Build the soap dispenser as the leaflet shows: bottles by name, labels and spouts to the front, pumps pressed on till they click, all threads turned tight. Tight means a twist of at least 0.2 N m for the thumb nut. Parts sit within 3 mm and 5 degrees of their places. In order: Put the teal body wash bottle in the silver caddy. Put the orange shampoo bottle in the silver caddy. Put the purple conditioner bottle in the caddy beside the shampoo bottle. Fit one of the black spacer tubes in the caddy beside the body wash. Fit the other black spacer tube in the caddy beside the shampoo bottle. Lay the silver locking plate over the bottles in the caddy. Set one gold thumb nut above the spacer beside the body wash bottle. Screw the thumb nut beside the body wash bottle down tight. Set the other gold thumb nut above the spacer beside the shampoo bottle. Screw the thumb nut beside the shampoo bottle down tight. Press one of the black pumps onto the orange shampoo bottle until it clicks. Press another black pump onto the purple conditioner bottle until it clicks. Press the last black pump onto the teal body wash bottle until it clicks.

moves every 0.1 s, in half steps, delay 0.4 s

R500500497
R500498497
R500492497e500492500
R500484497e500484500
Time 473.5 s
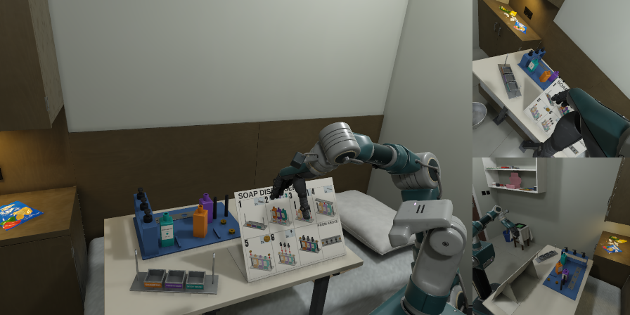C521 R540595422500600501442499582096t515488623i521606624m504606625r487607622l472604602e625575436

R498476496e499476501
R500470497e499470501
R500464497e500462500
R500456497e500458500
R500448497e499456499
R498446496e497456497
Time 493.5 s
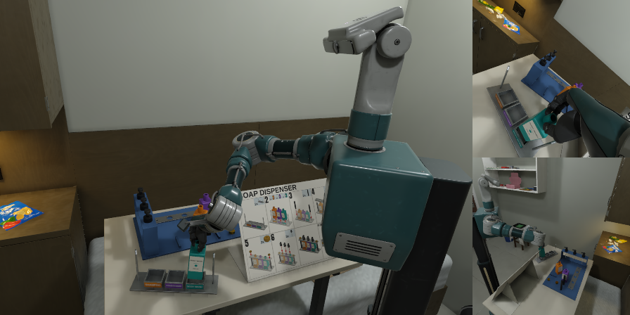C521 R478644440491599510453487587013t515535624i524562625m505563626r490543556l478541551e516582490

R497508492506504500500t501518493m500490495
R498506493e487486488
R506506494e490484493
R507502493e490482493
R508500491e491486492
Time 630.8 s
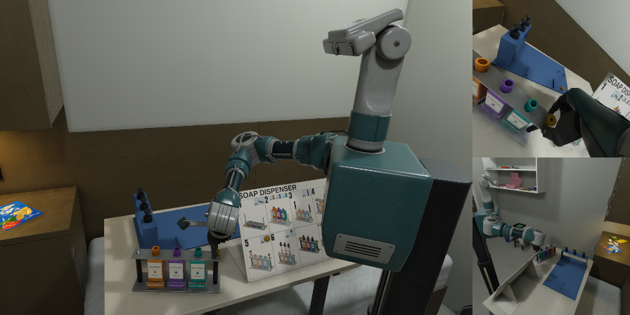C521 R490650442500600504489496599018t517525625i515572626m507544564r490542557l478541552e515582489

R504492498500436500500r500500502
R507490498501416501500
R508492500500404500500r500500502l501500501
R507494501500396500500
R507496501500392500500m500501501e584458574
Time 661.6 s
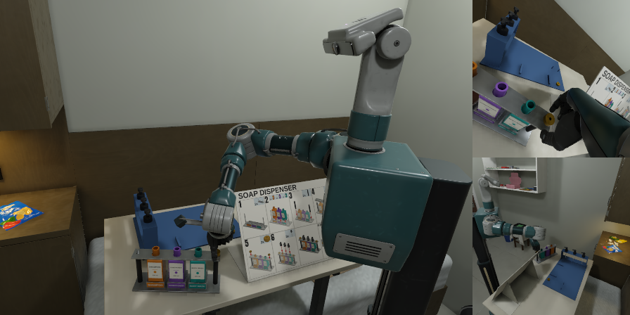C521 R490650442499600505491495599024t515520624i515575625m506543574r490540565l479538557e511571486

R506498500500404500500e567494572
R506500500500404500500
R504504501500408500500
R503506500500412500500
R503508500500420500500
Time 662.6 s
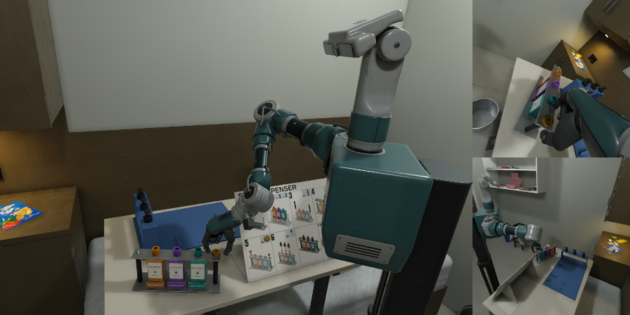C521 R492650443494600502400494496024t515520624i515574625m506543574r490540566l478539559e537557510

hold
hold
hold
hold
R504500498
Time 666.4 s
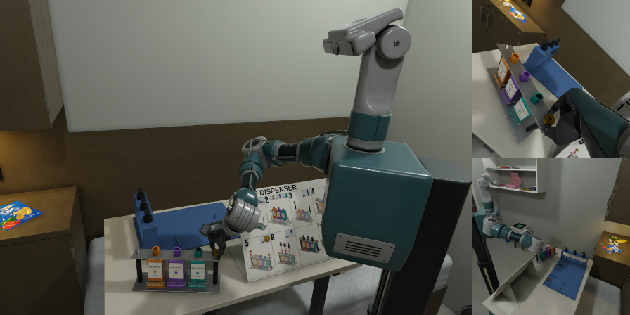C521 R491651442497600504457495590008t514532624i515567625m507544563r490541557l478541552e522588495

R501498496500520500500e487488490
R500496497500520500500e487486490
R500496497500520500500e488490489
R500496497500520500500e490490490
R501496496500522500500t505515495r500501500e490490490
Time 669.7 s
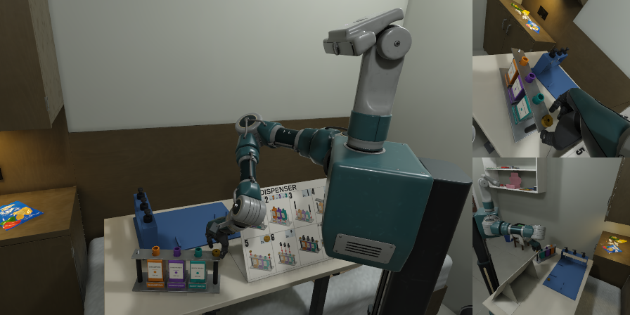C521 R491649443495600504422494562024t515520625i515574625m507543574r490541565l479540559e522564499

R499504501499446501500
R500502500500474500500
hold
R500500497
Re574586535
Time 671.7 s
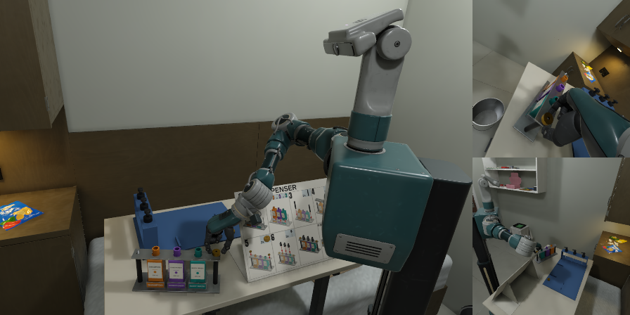C521 R492650444493600500401493488013t515529625i515570626m507543574r490540566l478539560e552571516

R500500497500508500500t500505498i500493498
R500500497500516500500t501511496i501486497m500500497r500500497l501500498
R500500494500528500500t501516494i502481495
R501498496500536500500t502516494m500500497r500500497l501501497
R501498493500548500500i502486496m500500497r500500497l501500497e456522480
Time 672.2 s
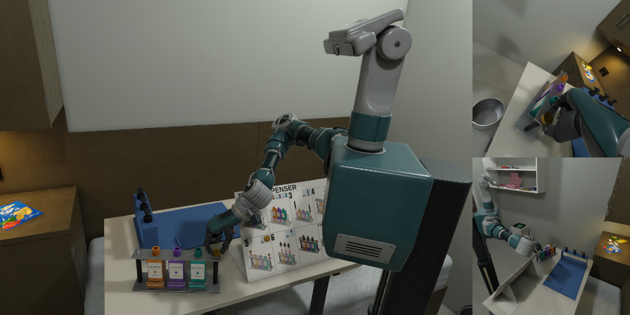C521 R492650444493600500401493490008t515533625i515570626m507543574r490540566l478539560e552571516

R501498493503556500500t504513496i502488497m500500497r500500497l501500497
R500498492503562500500t504515495i502487496m500500497r500500497l500500498
R498498493500562500500t506517495i502485496m500500497r500500497l500500498
R498498493500562500500t508517495i502486496m500500497l500500498e448536459
R498498493500562500500m500500497r500501498l500501498
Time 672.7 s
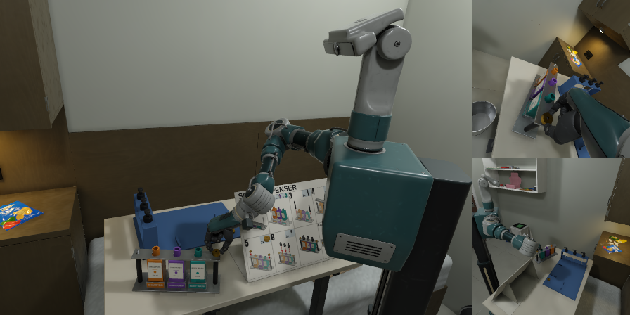C521 R492650444494600502403493525006t512534624i515566625m507544569r490540561l479539555e542577512

R497498492503564500500m500500497r500501498
R496498493501562501500e462538458
R496498493500548500500t511517494m500501498r499501499l500501499e468518467
R497498494500532500500t513517494e477500481
R497496494500522500500e480492486
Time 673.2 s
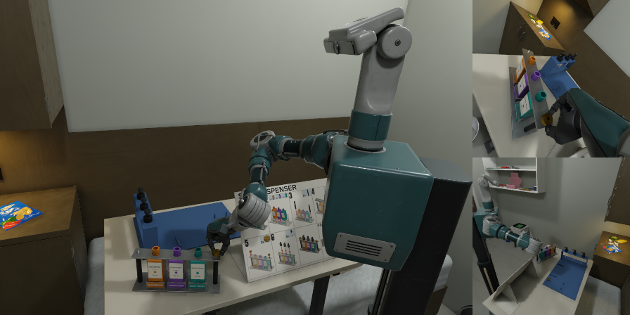C521 R492651444496600505430494571006t509534624i516565625m507544564r490540558l479540552e530587501

R500500497500496500500t516517494i501487496r500502499l500501499e507500507
R500500497
hold
hold
hold
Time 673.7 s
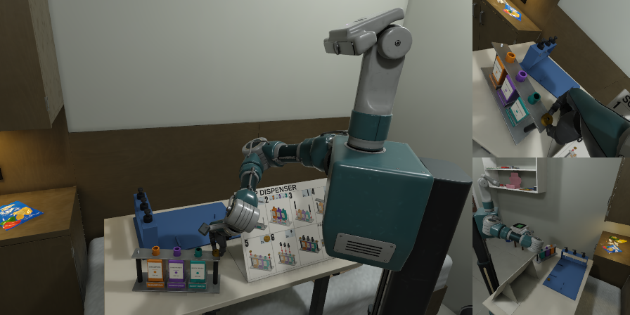C521 R492651443497600506449494586006t508534623i516565625m507545562r490542557l478541551e525590497

R494496494499506501500t514521492i501484495e496494499
R491494495499512501500t515530486i503475490m500500501e489490495
R489494495499518501500t516532485i504474489e481484491
R491494495499522501500e477480486
R491494495500524503500e476478485
R490494496500526503500e476476485
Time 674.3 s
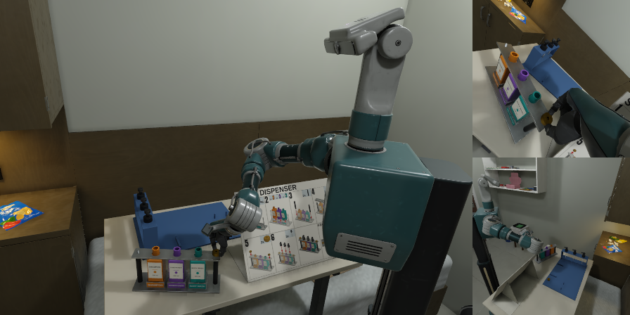C521 R492651444497600505448494585006t510534623i515565625m507545562r490543556l478542551e525589497

R490494496499526501500t518532485i504476491m500500499e479474488
R491494497500526500500e478476485
R491494497501524501500t520532485e478474485
R491494497501524501500e480474486
R490494496500520503500t521533484e486478492
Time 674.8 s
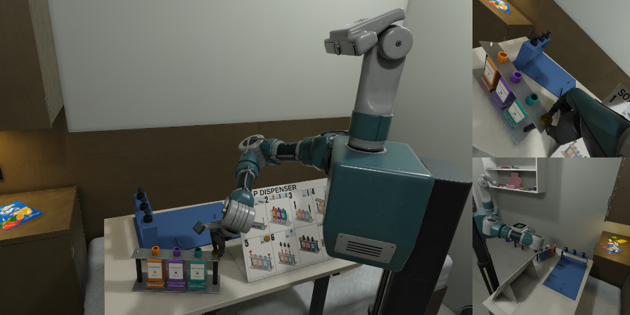C521 R492651443498600505465495594005t509534623i515564624m507545563r490543556l478542551e520585493

R487494499500514503500t508529487i505475489e491484495
R489496500500510503500t502526488i504477489e494486497
R492498500500508500500t498519491i503483492e496490499
R494502500500508500500e494490497
R494502500500510500500t496491504i498506504m499499512r500497510l501497509e493490493
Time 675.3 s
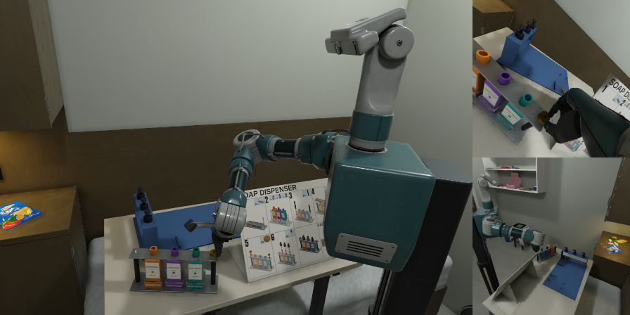C521 R492650443499600505482495598000t520546620i517552621m507545562r490543556l478542551e515580490

R494504500500514500500i498505503e491484495
R496504499500520500500i498503502e488480492
R499504499500522500500t499502499i500499499l500500502e487480488
R499504499500522500500t501515494i502490496m500500497r500501498l500501498
R499504499500514500500t502520491i503485493r500500497l501500497
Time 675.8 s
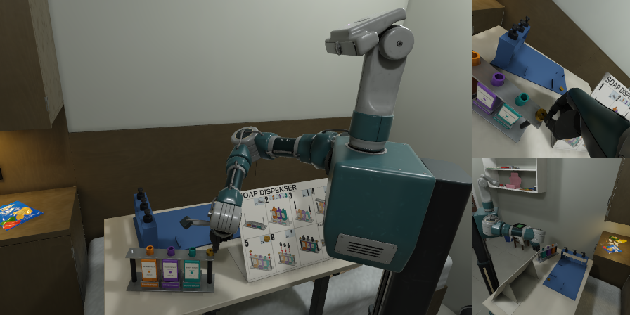C521 R491649443499600505490494599000t518545622i517554624m506543568r490540561l479540555e513577488

Rt502517493i502487495r500500497l501500497
R499504499m500500497r500500497l501500498
Rm500500497r500500497l500500498
R500502497t501495502i499505502m500500504r500500504l500500503
R500494497t501500500i499502501r500500504
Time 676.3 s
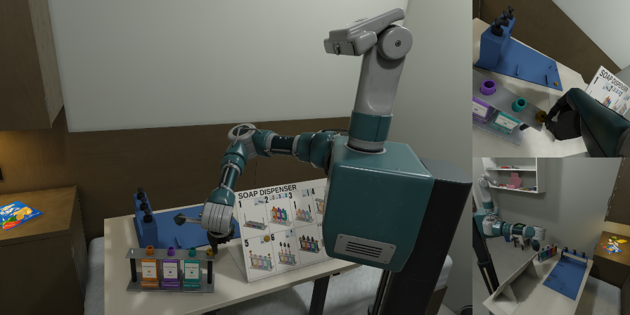C521 R491649443500600506506494600000t515543622i518552623m506543571r490540563l479539557e511575486

R499484499t502507498i501495499m500500502r500501501l500500501
R500474500t502513495i502490496m500500497r500500497l500500497
R503468500t502509497i502491497r500500497l501500497
R503476497t500495501i499503501m500500502r500500502l500500502
Rm500500502
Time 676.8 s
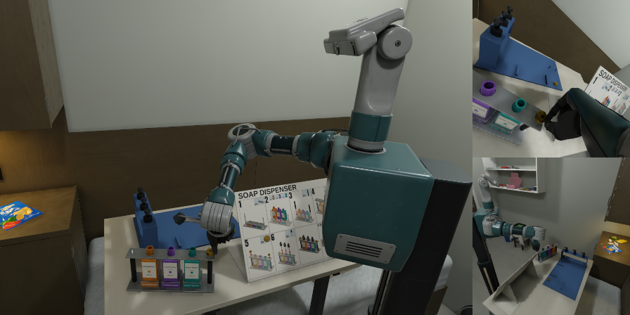C521 R490648443500600505506495600000t515542623i516554624m506543573r490540565l479539559e512574487

R501500496500500500500m500500502
Rm500500502r500500502
Rl500500501
R504498498
R506498500
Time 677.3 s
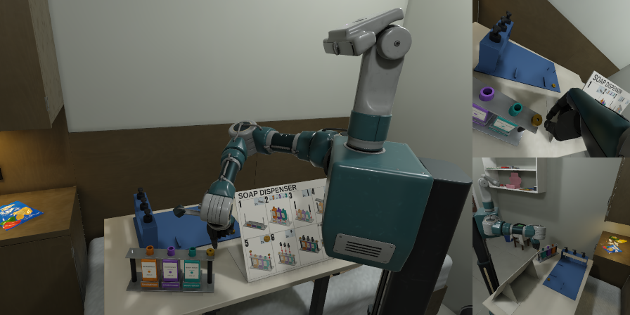C521 R490644443500600505506495600000t515539624i516556625m506543573r490540565l479539559e512572487

hold
hold
R501500499
hold
Rt500497500i499502500
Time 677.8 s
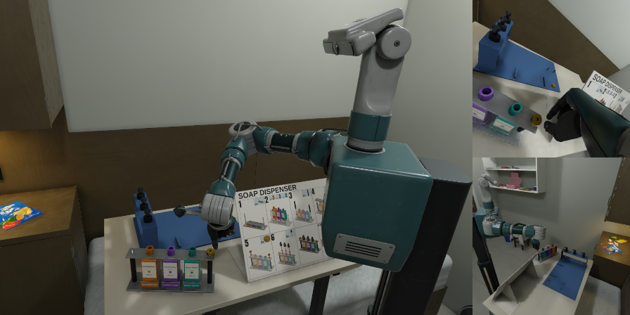C521 R491644444500600505506495600000t515538624i516556625m506543574r490540566l478539560e512572488

R503496497500482500500t500492500i499508500e497472500
R503492497500456500500t500487500i499513500e499450504
R501490496500440500500t500483500i499517500e503446511
R503494497500436500500
R501498499500436500500
R501500499500436500500e529484536
R503498497500452500500
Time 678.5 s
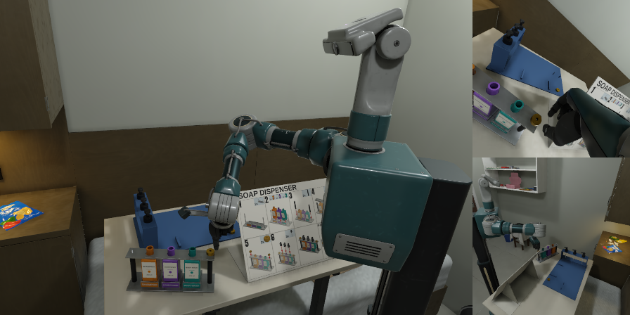C521 R491643443499600505481495598015t515526624i515568625m506543575r490540566l478539560e512565488

hold
hold
hold
hold
R501500499
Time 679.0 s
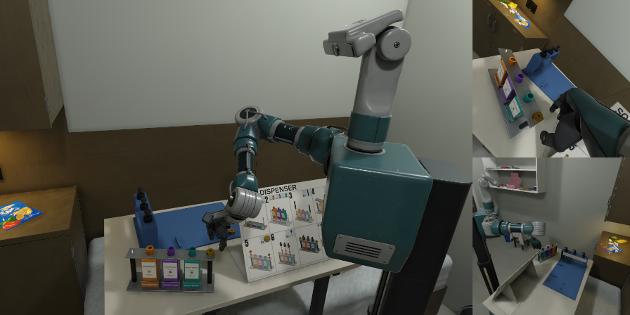C521 R491642444497600504441495580026t515518624i515575625m506543575r490540566l478539560e517561494

R500500500
hold
hold
hold
R483502495
R470508494
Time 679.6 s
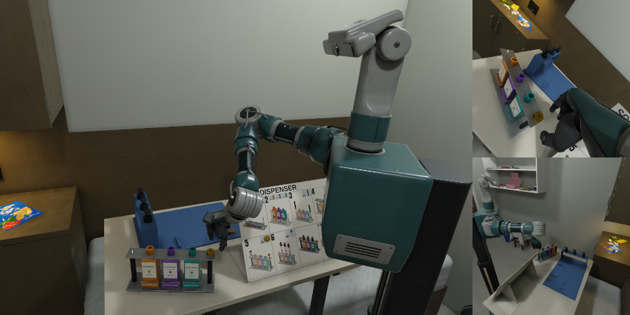C521 R491642444497600504441495581026t515518624i515575625m506543575r490540566l478539560e517561494

R476518493
R493524496
R503528497
R503526497
R500520497
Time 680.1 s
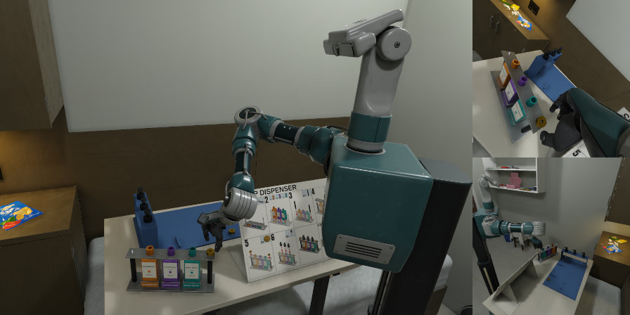C521 R486644443497600504441495581026t515518624i515575625m506543575r490540566l478539560e516562493

R500514497e496500496
Re499498499
hold
hold
hold
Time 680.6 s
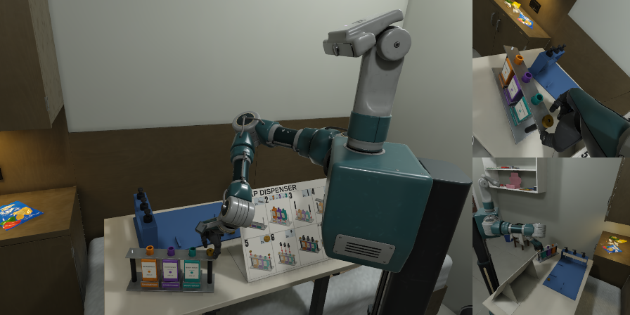C521 R486650443497600504441495581026t515518624i515575625m506543575r490540566l478539560e515566492

hold
R504496498500474500500
R507492498500448500500t501505500i501496500m500500499r500500499l501500499e536490540
R508490500501428501500t500501500i500499500r499500500l501500500
R507490501500418500500t500505500i500496500r500500499l500500499
R504492501500410500500t500499500i500501500r500500501l500500501
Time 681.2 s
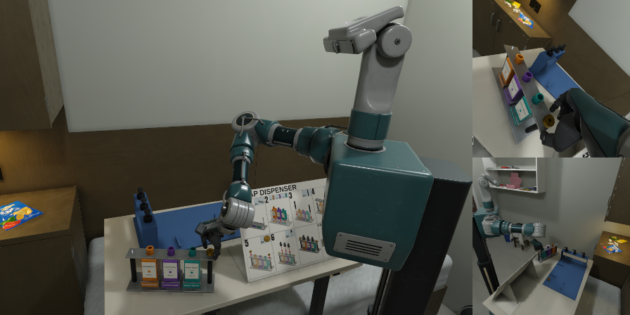C521 R486650443497600504440495580026t515518624i515575625m506543575r490540566l478539560e515565492

R503498500499408501500i500501500m500500501r500500501
R503502500499410501500r500500501
R503506503499412499500e629550571
R503508503499422499500r500500499l500500499e633582563
R503510508499434501500e596552542
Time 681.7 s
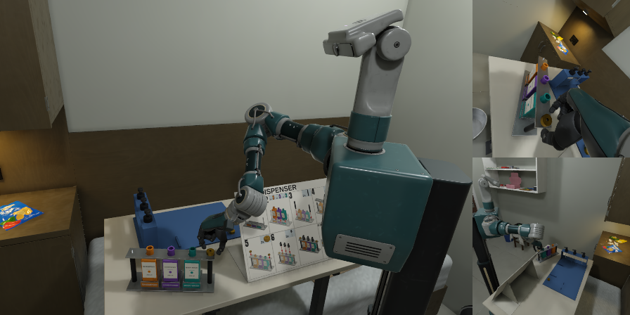C521 R488649444495600502403494524022t515521624i515573625m506543574r490540566l479539560e532558506

R499504501497458503500e539508515
R496502496
hold
hold
hold
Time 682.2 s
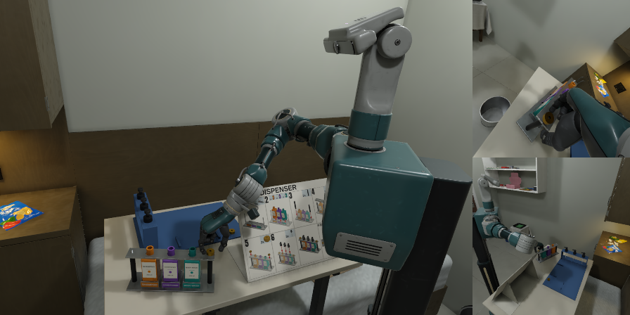C521 R488650445494600499409494458024t515520624i515574625m506543575r490540566l479539559e553566517

hold
hold
R501500496
hold
hold
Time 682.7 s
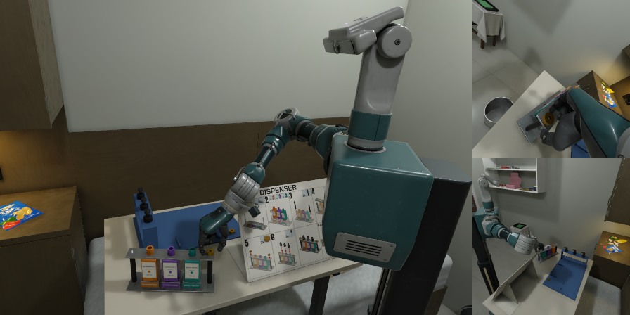C521 R488650445494600498411494456024t515520624i515574625m506543575r490540566l479539559e553566517

hold
R501490496
R501480496
R503470497
R501468499e519492507
R501476499
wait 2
